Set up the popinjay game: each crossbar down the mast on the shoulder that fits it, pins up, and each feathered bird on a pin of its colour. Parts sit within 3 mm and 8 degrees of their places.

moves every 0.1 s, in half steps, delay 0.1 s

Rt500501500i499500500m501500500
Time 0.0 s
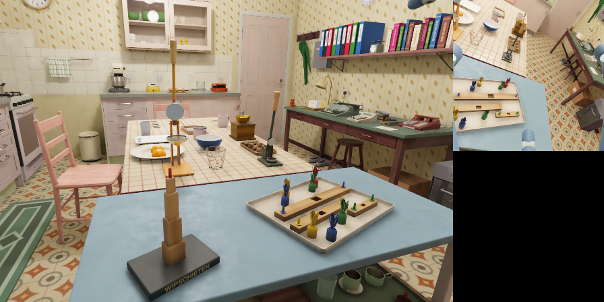C517 R596474368481524595598502519142t500418647i571541647m429541647e551429250

R495510506498498499500t500512500i490494500m510494500
R488524518495496496500
R478544534492494491500t500510499i491495499m509495499
R470562548488492486500t500507499i491495499m509495499
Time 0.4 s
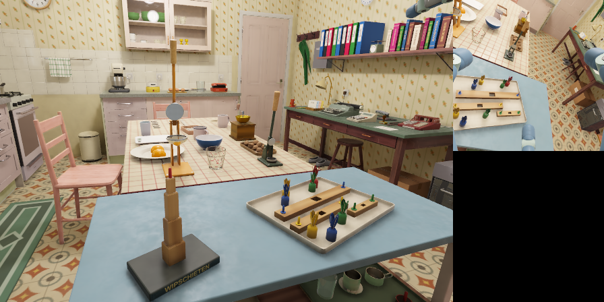C517 R595478370480526594598500520125t500429647i561535647m439535647e552429251

R464574555484488482500t500506500i490494500m510494500
R461580559480486477500t500505500i490494500m510494500
R461580559481486472500t500506500i489494500m511494500
R461576556481486469500t500507500i490494500m510494500
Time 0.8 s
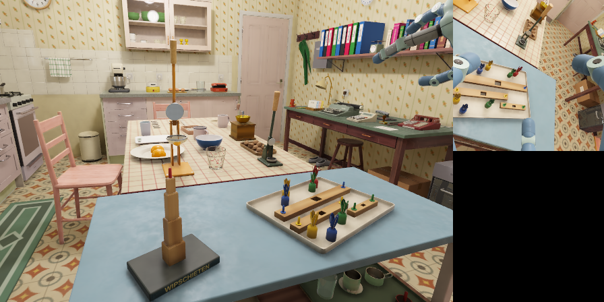C517 R587495382477541588595488530102t500437647i550529647m451529647e560428260

R463572553481486469500t500508500i490494500m510494500
R465570551482486471500t500509500i490494500m510494500
R466566549482486471500t500509500i490494500m510494500
R467564548482484471500t500509500i490494500m510494500
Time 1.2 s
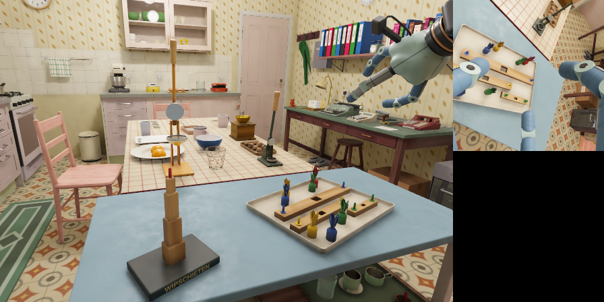C517 R579511394479558579586473542076t500448646i537521647m463521647e566430272

R471558543484484472500t500512500i490494500m510494500
R475552539486486476500t500512500i495498500m505498500
R477548535486488479500t500512500i496498500m504498500
R478542531489488481500t500502500
